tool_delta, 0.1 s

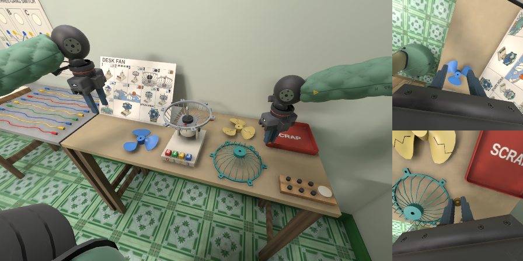R 285 430 448, 1 100 0, 97 -1 24, 16. L -357 315 508, 0 100 0, 16 1 99, 46. Camera 510, 0 65 76, 100 0 0

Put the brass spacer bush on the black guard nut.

R525452466500500500484 L458511541499500491500
